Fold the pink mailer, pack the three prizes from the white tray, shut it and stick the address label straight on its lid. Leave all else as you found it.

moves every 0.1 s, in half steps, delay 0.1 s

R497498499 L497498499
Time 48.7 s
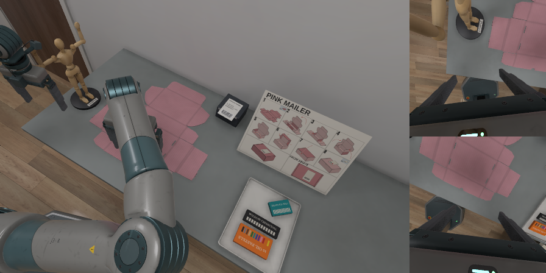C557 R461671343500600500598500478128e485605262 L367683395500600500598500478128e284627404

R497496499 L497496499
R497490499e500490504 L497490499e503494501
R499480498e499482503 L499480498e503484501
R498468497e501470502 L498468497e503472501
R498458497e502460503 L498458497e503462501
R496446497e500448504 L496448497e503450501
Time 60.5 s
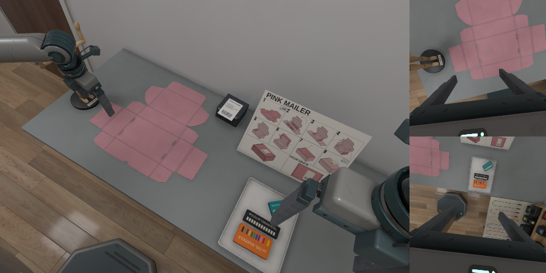C557 R552598264500600500587500450128e551533179 L413679393507600505583497445128e325615374

L452500483489486513500e494502497
L465500487492490511500
L479500491
L488500495
hold
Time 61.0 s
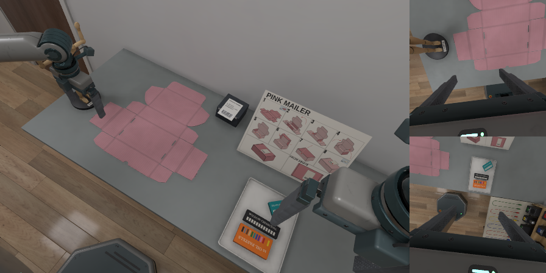C557 R552598264500600500587500450128e551533179 L407679390500600500587500451128e323615374

hold
hold
hold
hold
L496496497
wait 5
R497498499
R497500502503502501500
R496502505503504501500
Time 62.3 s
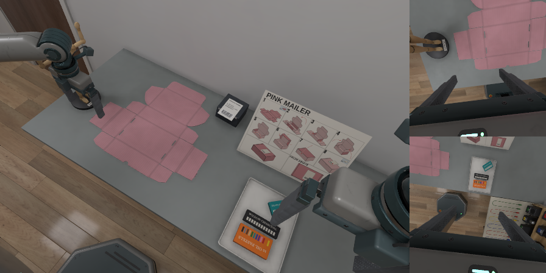C557 R552598264500600500587500450128e551533179 L406679390500600500587500451128e323615374

R494504506505506502500
R495506507506508503500
R494506510509510504500e501504497
R493508516511512503500
R492508518512514505500
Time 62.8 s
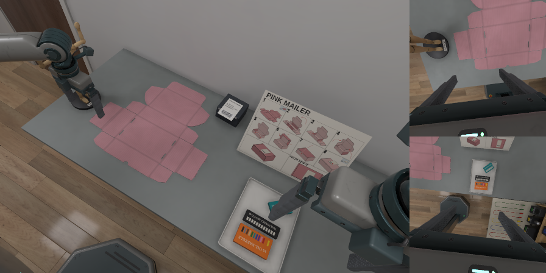C557 R551600267498600505584505446128e551534178 L406679390500600500587500451128e323615374

R490510524515516506500
R490512526516518507500e503512494
R490512528518520508500e502512492
R490512531519522510500e502512492
R487512535520524512500e504516491
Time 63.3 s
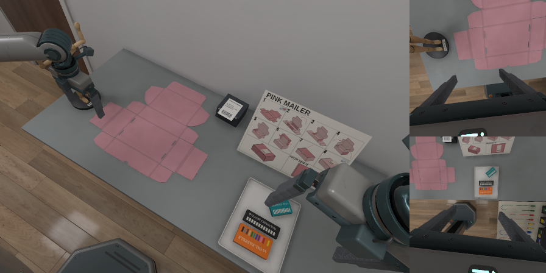C557 R550602272494599516576514437128e552537176 L406679390500600500587500451128e323615374

R487512539522526511500e504518491
R488512541523528512500e506520490
R492512543523528512500e506520490
R496510546525528511500e506520490
R501512547525530511500e505518493
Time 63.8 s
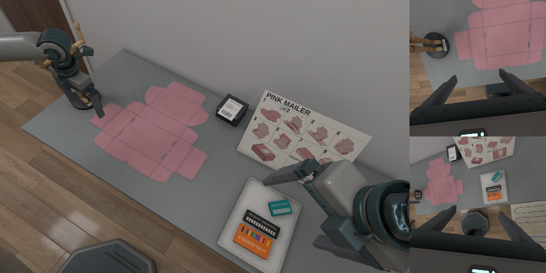C557 R549605280491595531562530427128e553541174 L406679390500600500587500451128e323615374

R507512549525528509500e505518493
R514512550526528506500e503514494
R521512550527526503500e504512495
R528512551530524500500e503508496
R532512549529522495500e502504499
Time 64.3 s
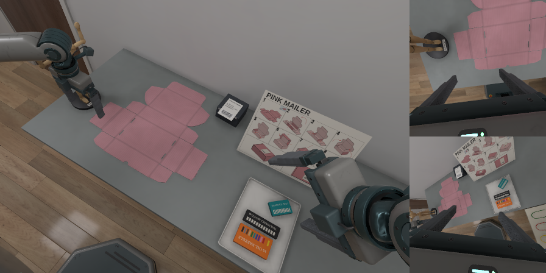C557 R551607290493588547547544424128e553543173 L406679390500600500587500451128e323615374

R533512548528518493500e502502499
R532508546529516491500e500498504
R530506545532512491500e499496503
R523504542532510491500e498496501
R515502540533506493500e499496503
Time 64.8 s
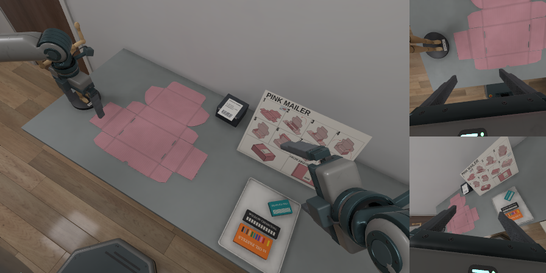C557 R558610299503577564541557429128e553543172 L406679390500600500587500451128e323615374

R508500535534502495500e499498498
R502500529534500499500e499500498
R497502523534498504500e501506493
R495506512534498508500e500514488
R497510504535498513500e502524483
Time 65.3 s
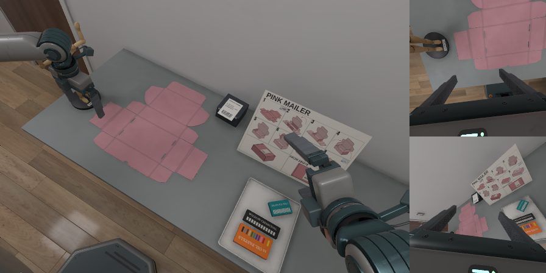C557 R560611306505559581540573444128e553543171 L406679390500600500587500451128e323615374

R499516494534498516500e503532480
R500520488533498518500
R497522483531498519500
R494524481530498522500
R488526479531496524500e509556479
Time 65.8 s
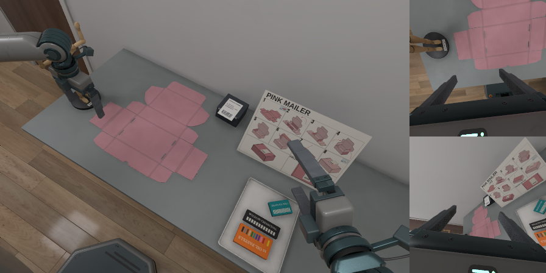C557 R560615305498540592531588463128e553550166 L406679390500600500587500451128e323615374

R483526477531496524500e510558485
R475528475532494525500e511564487
R468528472532492525500e511564491
R462528469533490527500e512566493
R456526465532488528500e511566496
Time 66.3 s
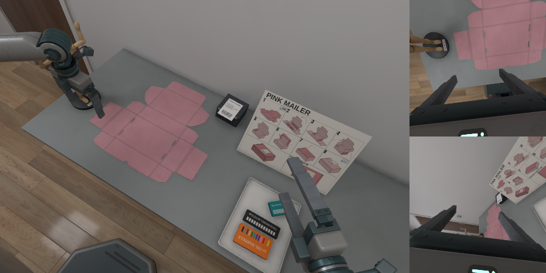C557 R556620300490520597518597482128e554559164 L406679390500600500587500451128e323615374

R446526461532486528500e510566494
R440524458533484530500e512566500
R434522452533482530500e512566505
R430518448532480533500e511564503
R427514442532480533500e511562508
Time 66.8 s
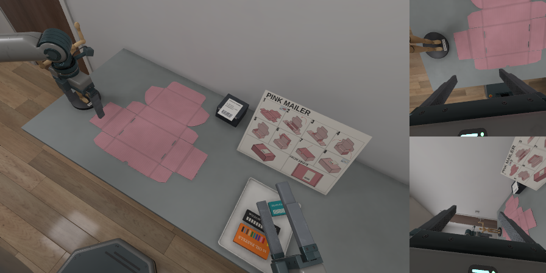C557 R546625293479495598498600505128e556571163 L406679390500600500587500451128e323615374

R421512436530476534500e512560509
R420510430531476535500e514558517
R422506429532474537500e514560524
R432504451531478544500
R456504506528490551500
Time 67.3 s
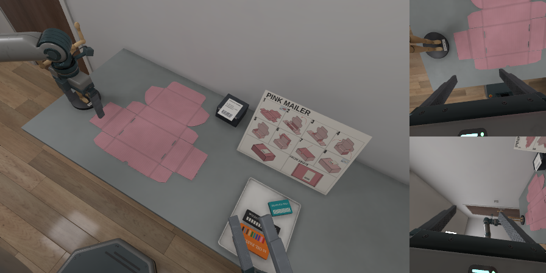C557 R530628279469466589470592525128e559585166 L406679390500600500587500451128e323615374

R484508571518502554500e535604584
R504514623505512554500e534608607
R510522654495516553500
R500532669486516553500
R486540668480514555500
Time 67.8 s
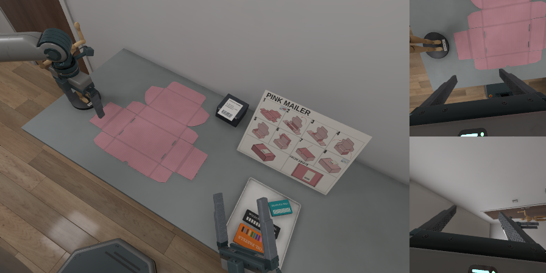C557 R530631300489453587441574533128e565605185 L406679390500600500587500451128e323615374

R468546664476508555500e508592630
R449550659471504555500e501586634
R426554655468498554500e493582636
R404556649466492553500e485578639
R381556639463486553500e477572641
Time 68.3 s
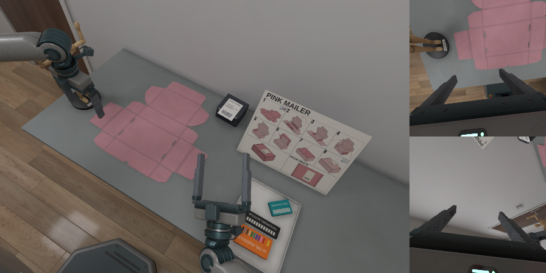C557 R521641332506467594418553523128e565623211 L406679390500600500587500451128e323615374

R359552629463480553500e470566640
R337548618462474551500
R316540605461468549500
R297532588460464547500
R287522570460462547500
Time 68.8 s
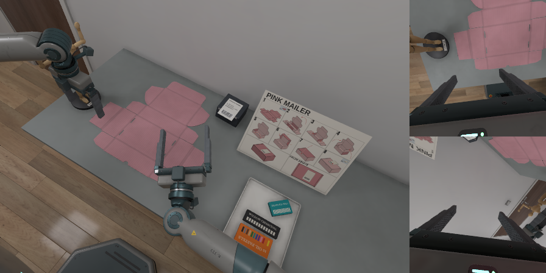C557 R494649354499490599404527502128e560633233 L406679390500600500587500451128e323615374

R296518556459464550500
R327518548456472561500
R381526545450488576500e454508599
R440538545447508586500e468496578
R495546544448524591500e477488558
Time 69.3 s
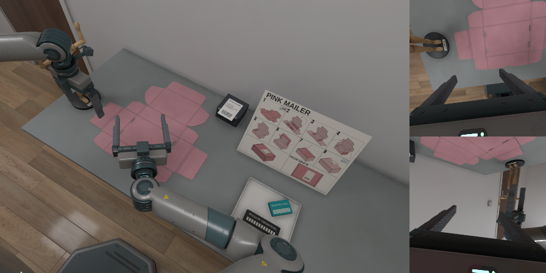C557 R460655367480516597404477484128e547640260 L406679390500600500587500451128e323615374

R529552539450538587500e486484544
R546552534453544584500e491482537
R552550528456550582500e493480533
R554550523457554579500e495480532
R553548517460556577500e494480531
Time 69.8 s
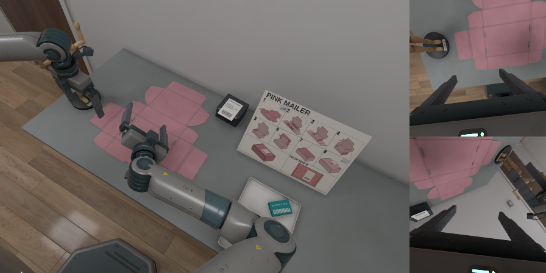C557 R466665373490536593430432519128e545637267 L406679390500600500587500451128e323615374

R550546511463558573500e493482529
R544544505465558570500e493482529
R541542500466560567500e492484527
R538538495467562564500e492484527
R535534492469562563500e494482526
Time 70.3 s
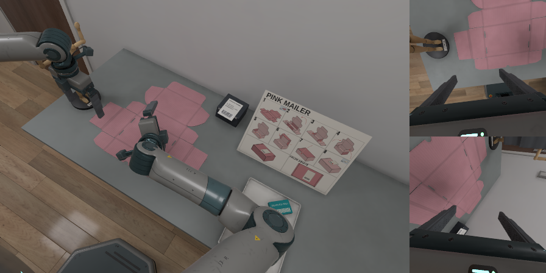C557 R475674376502556583484419556128e544634272 L406679390500600500587500451128e323615374

R529532486471562559500e494480526
R525530484474562556500e493482524
R523526480474562551500e493482524
R520524478474562549500e491482525
R516520475475562546500e491482525
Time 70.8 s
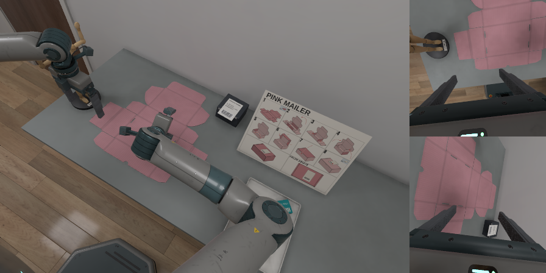C557 R481681373509575566545438564128e543630277 L406679390500600500587500451128e323615374

R513516474476562543500e490484524
R510512474477560540500e492482523
R507510471476560536500e491486521 L501498497
R506508469477558533500e491484521
R501506470478556530500e493486520
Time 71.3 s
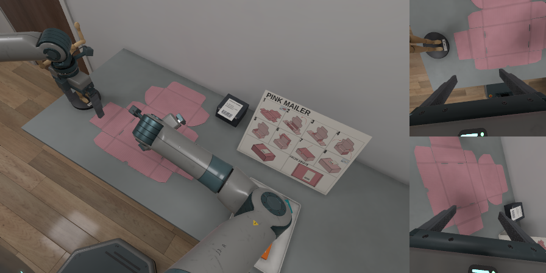C557 R483684369510585551579462548128e542628280 L406679391500600500587500451128e323615374

R500502468480554530500e492486518
R499500469479554528500e494486517
R497498470480552525500e494486517
R496496468480550522500e494486517
R494496469481546520500e493488516
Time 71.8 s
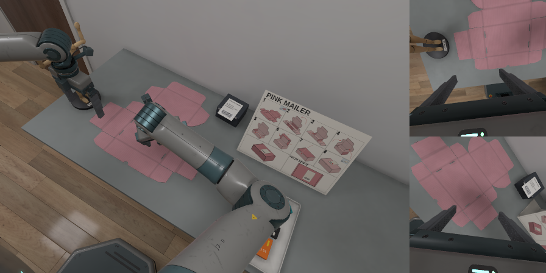C557 R482685363509594533598486516128e540625284 L406679390500600500587500451128e323615374

R495492471482544517500e493488516
R493492472481542515500e491488517
R493490472483540514500e492490514
R492490473484538513500e493490513
R493490474483536511500e495490512
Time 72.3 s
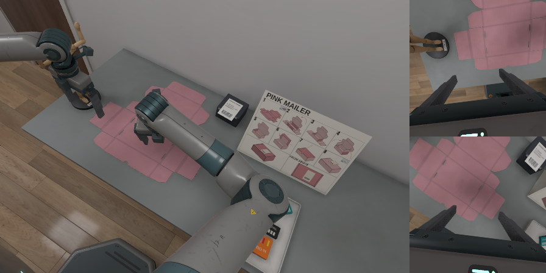C557 R481683358506598519599496488128e539623287 L406679391500600500587500451128e323615374

R493488474485534510500e495490512
R494488476486532508500e494492510
R495488478486528508500e494492510
R494488481488526507500e495494507
R494488481490524506500e495494507
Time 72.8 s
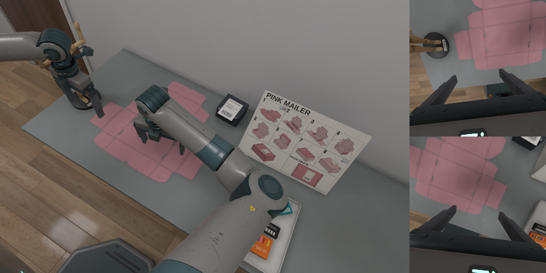C557 R480681354503600509595500467128e538621288 L406679390500600500587500451128e323615374

R495488482490522506500e495494507
R496490484491520505500e495496507
R495492487493516504500e497496506
R495492487492514502500
R496492489494512501500
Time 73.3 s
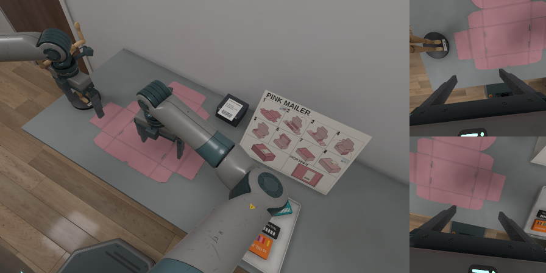C557 R479680351501600503589501455128e538620289 L406679390500600500587500451128e323615374

R497494490494510501500
R498494492
R499496494498504501500
hold
hold
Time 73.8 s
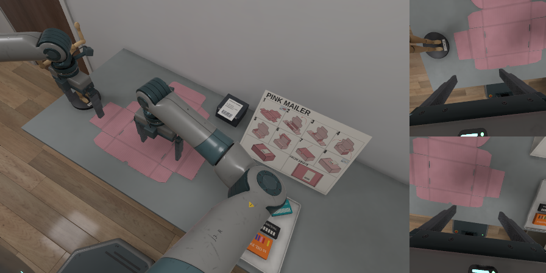C557 R478679350500600500587500451128e537620290 L406679391500600500587500451128e323615374

hold
hold
hold
R502498495
R502496495
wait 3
R507518492500498500460 L496516500500502500460
R514538488500496500460 L492538502500506500460
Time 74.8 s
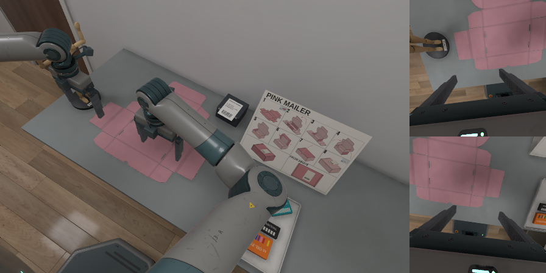C557 R478679350500600500587500451128e538620290 L406679390500600500587500451128e323615374

R523568480500492500460 L484566504500510500460
R529588477501488502460 L480588509500514500460
R533602473501486502460e515542457 L476600511500516500460
R535610472501486502460 L475610512502516499460
R536620473500488500460 L475618509502514499469
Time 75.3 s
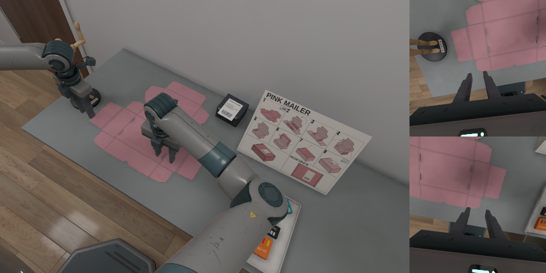C557 R483694346500600500590500457031e540627283 L403694392500600499583500444016e320621371

R534628474500490500484 L476628511502512499500
R526630481500492500500 L483628510
R520622487 L486622508
R514606492 L491604505e518540488
R508586493 L492584502503502501500
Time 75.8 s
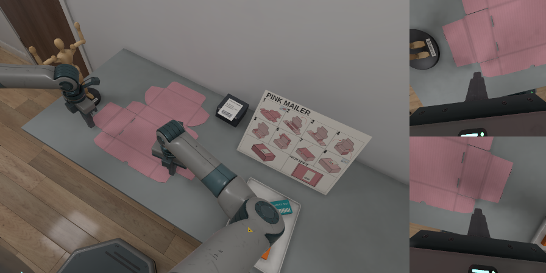C557 R488716343500600499592500462000e540636277 L399716395500600499579499439000e321628367

R504562495 L496562500
R501544497 L499544498
R499526498 L502524499
L503512496
hold
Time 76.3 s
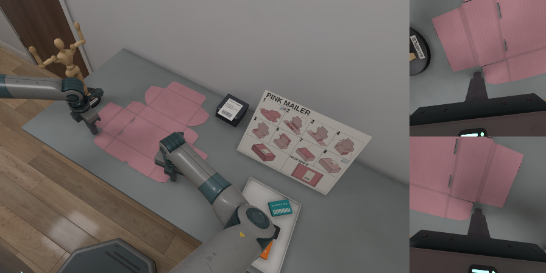C557 R489729343500600499593500462000e536642275 L398729395500600500579500438000e323633366

hold
R491502505e493496513 L510502492
R483500510502500499500 L515500490501500497500
R481498511511500496500 L517498489509500491500
R484496509523500492500 L513496490517500486500
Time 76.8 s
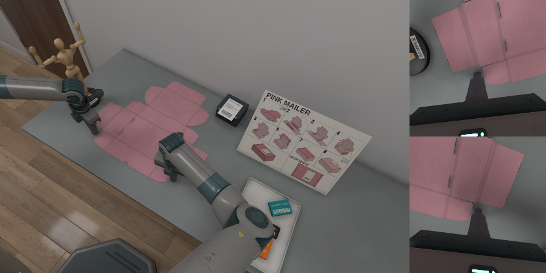C557 R488729343501600500593499462000e536641276 L399729395500600501579501438000e323634366

R490494503531500490500 L510494492525500479500
R496492500533502489500 L506492494527498478500
R493490499525514491500 L507490492520484482500
R492486498516528496500 L509486488512472489500
R496480493508526498500 L514480483504474495500
